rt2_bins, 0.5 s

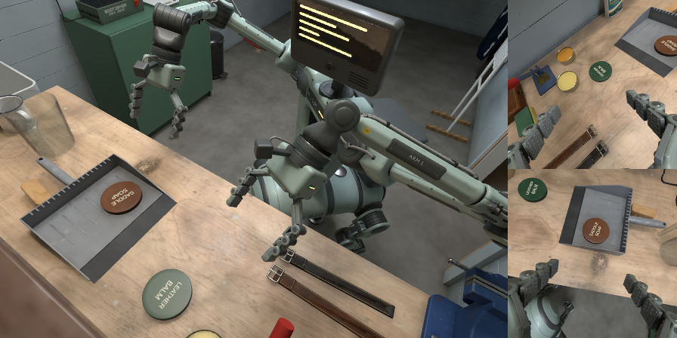R 588 86 138, 32 31 -89, 70 -71 0, 116. L 421 412 162, 60 27 -75, 30 -95 -10, 116. Camera 490 643 601, -19 -63 -75, -97 21 7

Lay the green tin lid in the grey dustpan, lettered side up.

0 107 107 129 130 126 128 0 202 139 79 108 152 113 0
